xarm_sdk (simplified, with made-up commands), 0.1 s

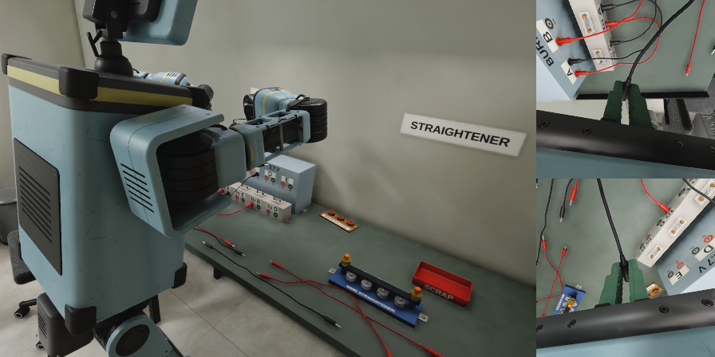R 489 -14 269, 7 -7 -100, 70 71 0, 10. L 491 296 269, 17 22 -96, -93 37 -8, 10. Base. Camera -276 -640 641, 73 55 -40, 63 -78 7
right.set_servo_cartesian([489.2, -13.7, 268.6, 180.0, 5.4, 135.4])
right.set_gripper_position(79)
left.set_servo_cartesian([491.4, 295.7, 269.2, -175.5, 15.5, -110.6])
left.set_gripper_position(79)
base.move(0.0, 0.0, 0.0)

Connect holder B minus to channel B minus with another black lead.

right.set_servo_cartesian([489.3, -13.5, 268.7, 180.0, 5.4, 135.4])
right.set_gripper_position(2)
left.set_servo_cartesian([491.5, 295.7, 269.1, -175.5, 15.5, -110.6])
left.set_gripper_position(2)
base.move(2.2, 5.9, 0.0)
